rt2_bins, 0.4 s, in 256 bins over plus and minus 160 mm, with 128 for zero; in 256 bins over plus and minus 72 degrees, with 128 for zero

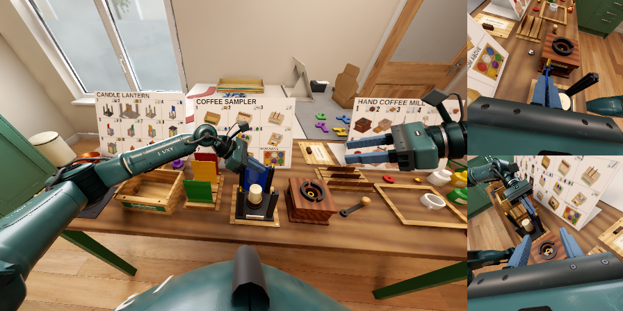R 430 -263 260, 40 74 -55, 88 -47 0, 55. L 478 -57 138, 0 -82 -57, -100 0 0, 4. Base. Camera 114 6 502, 76 5 -65, 7 -100 0

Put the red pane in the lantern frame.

0 128 128 128 128 128 128 129 128 128 128 128 128 128 204 128 128 128
